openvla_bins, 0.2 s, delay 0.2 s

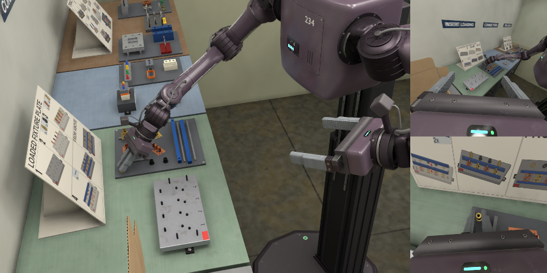R -270 97 1515, -57 79 21, -45 -51 73, 12. L 200 6 854, -72 -9 69, 62 -53 58, 110. Base. Camera 991, -7 -80 -60

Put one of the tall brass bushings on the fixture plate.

128 117 119 128 128 128 0 128 128 128 128 128 128 255 128 128 128
